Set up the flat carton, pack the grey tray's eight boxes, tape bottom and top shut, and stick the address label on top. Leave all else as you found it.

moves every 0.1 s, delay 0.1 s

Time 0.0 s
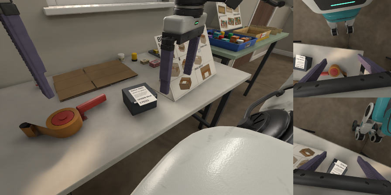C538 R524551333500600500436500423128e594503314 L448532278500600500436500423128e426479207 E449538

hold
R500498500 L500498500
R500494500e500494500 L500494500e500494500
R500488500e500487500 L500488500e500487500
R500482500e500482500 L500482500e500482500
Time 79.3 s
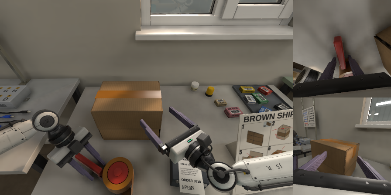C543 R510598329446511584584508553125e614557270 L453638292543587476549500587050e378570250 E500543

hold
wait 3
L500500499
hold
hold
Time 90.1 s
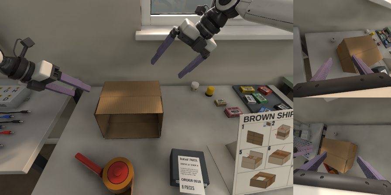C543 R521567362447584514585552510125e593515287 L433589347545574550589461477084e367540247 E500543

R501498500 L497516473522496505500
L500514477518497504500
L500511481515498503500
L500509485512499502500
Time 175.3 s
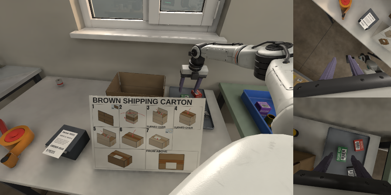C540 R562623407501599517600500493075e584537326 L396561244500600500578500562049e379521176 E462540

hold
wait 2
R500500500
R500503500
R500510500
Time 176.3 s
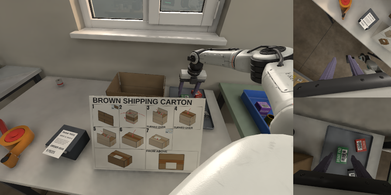C540 R562632407501598517600500493075e582541327 L396561244500600500578500562049e379521176 E462540

R500517500
R500511500
R500506500
hold
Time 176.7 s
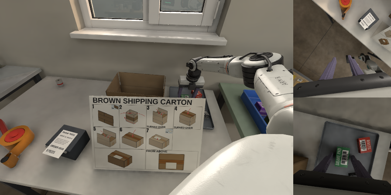C540 R562639407501598517600500493075e580544328 L396561244500600500578500562049e379521176 E462540

hold
R500500500500499500468
hold
hold
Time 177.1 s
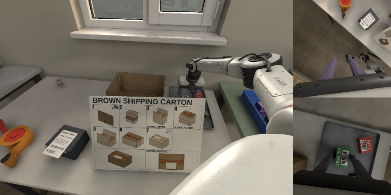C540 R562639407501598518600500493065e580544328 L396561244500600500578500562049e379521176 E462540

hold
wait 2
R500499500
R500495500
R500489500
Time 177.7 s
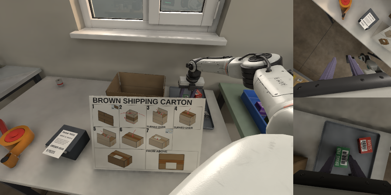C540 R562638406501598517600500493052e580544328 L396561244500600500578500562049e379521176 E462540

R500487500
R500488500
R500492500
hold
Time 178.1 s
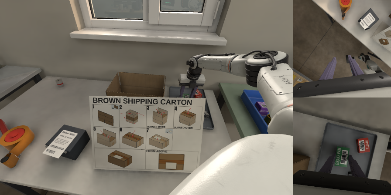C540 R562634407501598518600500493053e582542327 L396561244500600500578500562049e379521176 E462540

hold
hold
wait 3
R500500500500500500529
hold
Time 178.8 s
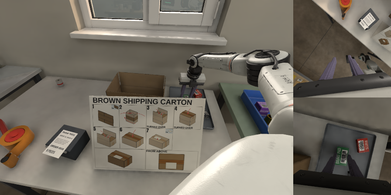C540 R562634407501598518600500493043e582542327 L396561244500600500578500562049e379521176 E462540

hold
hold
hold
hold
hold
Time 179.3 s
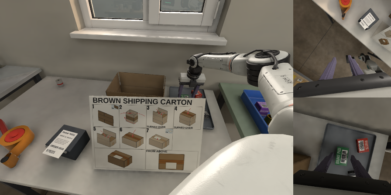C540 R562634407501598518600500493072e582542327 L396561244500600500578500562049e379521176 E462540

R500503500
R500506500
R500509500
R500511500
R499511499
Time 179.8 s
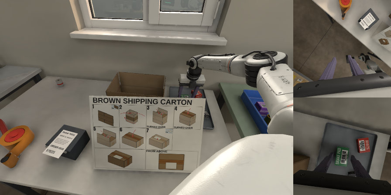C540 R562637407501598517600500493072e581544327 L396561244500600500578500562049e379521176 E462540

R499508499
hold
hold
R500500500500500500467
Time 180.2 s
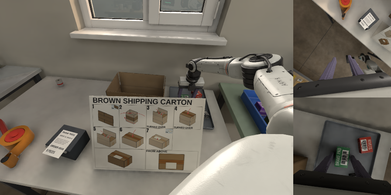C540 R562639406501598518600500493072e580544328 L396561244500600500578500562049e379521176 E462540

hold
hold
hold
hold
hold
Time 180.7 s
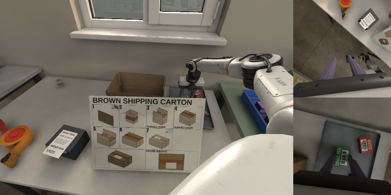C540 R562639406501598518600500493051e580544328 L396561244500600500578500562049e379521176 E462540

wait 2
R499495500
R498488499
R494476498500501500500
R491465497
R486455496500501500500
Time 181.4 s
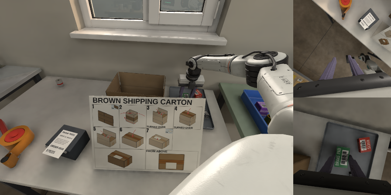C540 R559630406501598518600500493051e584540326 L396561244500600500578500562049e379521176 E462540

R481449495
R477446493499501500500e501480499
R475444492499502500500e497479501
R471445491500502500500e494480502
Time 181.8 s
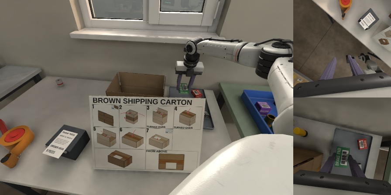C540 R551610403501598517600500491051e585532326 L396561244500600500578500562049e379521176 E462540

R468447490500502500500
R462453489
R456463487499502500500
R449477485
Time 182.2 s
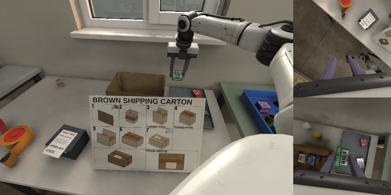C540 R536587399502598518599500488051e579524328 L396560244500600500578500562049e379520177 E462540

R443489484500501500500
R441499482500502500500e467493508
R440503482e464494507
R443505483500501500500e461496506
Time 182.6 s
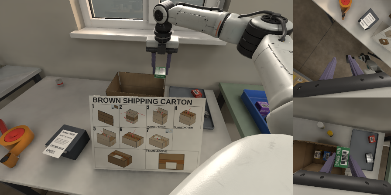C540 R511584391503598517599500485051e564521331 L396560244500600500578500562049e379521176 E462540

R448506484500501500500e462498504
R461505488500501501500
R475503492500501501500
R489501497
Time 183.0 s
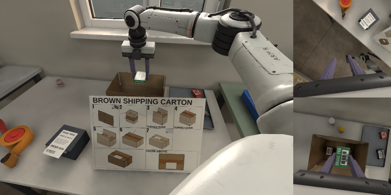C540 R490586385503598517599500483051e551521333 L396561244500600500578500562049e379521176 E462540

hold
hold
hold
R500510500
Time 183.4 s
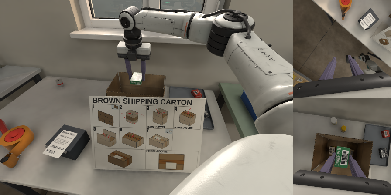C540 R489586385503599517599500483051e551522333 L396561244500600500578500562049e379521176 E462540

R500523499
R501539499
R501551499e502519502
R501555499e498519502
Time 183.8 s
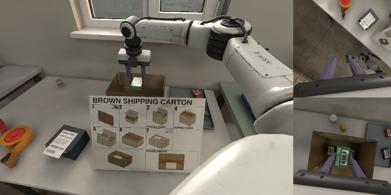C540 R490599385503599517599500483051e551528334 L396561244500600500578500562049e379521176 E462540

R500551499
R501541499
R501529500
R500517500
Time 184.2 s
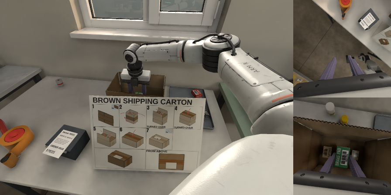C540 R490621384503599517599500483051e550536334 L396560244500600500578500562049e379521176 E462540

R499509500500499500513
hold
R500500499500500500500
hold
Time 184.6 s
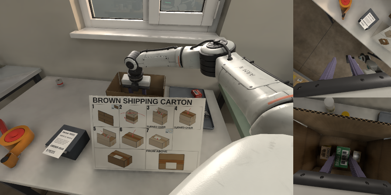C540 R490623384503599517599500484061e549537334 L396561244500600500578500562049e379521176 E462540

hold
hold
hold
R500496500
R500489500
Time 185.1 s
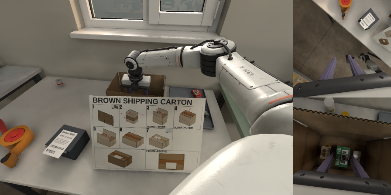C540 R490622384503599517599500484064e549537334 L396561244500600500578500562049e379521176 E462540

R500479500
R500470500
R501459500e505480499
R502451500500502500505e503476499
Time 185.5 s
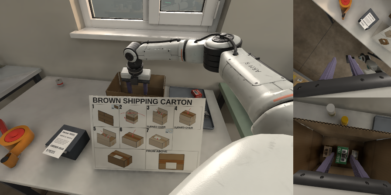C540 R490607384502598517599500484064e551531334 L396560244500600500578500562049e379521176 E462540

R508447500501506500500e508476498
R518449499501510499514e515478496
R535457499502515499500
R549468499502519499509
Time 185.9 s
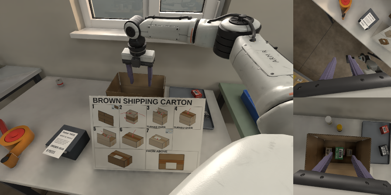C540 R499588384506598519595500470078e559522332 L396561244500600500578500562049e379521176 E462540

R559477498502521499500
R563485497502521498510
R563496497502521497500
R563508497502522497509e538507487
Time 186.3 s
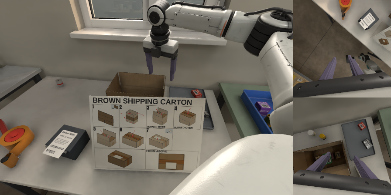C540 R525581383514597520581501441098e578522328 L396561244500600500578500562049e379521176 E462540

R561520497501522498500e536511486
R558529497501521498500e532515486
R555536497501521497500e525515488
R553539497501521496500
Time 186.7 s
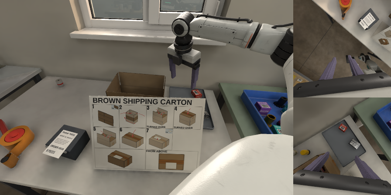C540 R554595381524596515554500416107e592527321 L396561244500600500578500562049e379521176 E462540

R550542497501521497500
R547544496502521497503
R542545497502519497500
R536543497501517497500
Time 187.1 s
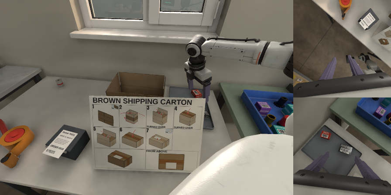C540 R573614380532594509526500403107e599533317 L396561244500600500578500562049e379521176 E462540

R525533498500512498500
R514522499500507499500
R506510499
R501503500
